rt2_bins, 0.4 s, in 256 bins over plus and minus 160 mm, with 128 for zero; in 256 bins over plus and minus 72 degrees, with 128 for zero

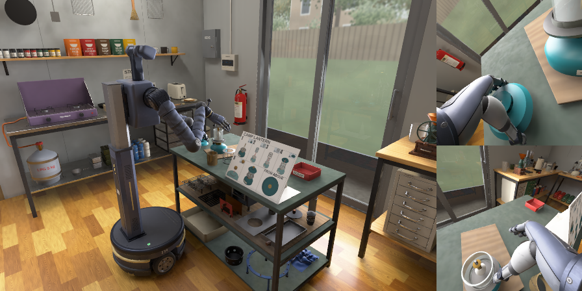R 543 -203 960, 43 24 -87, 50 -86 1, 96, tips 15 -12 123, 21 104 125, 4 106 125, -13 107 122, -28 105 102. L 545 61 765, 0 0 -100, -100 -1 0, 96, tips 15 21 118, 21 -109 123, 4 -110 124, -12 -107 121, -28 -103 103. Base. Camera -606 -1650 1503, 57 74 -35, 79 -61 -1

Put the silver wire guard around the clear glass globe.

0 115 65 92 109 160 128 0 128 128 128 128 128 128 128 128 128 128 128 128 128 128 128 128 128 128 128 128 128 0 128 128 128 128 128 128 128 128 128 128 128 128 128 128 128 128 128 128
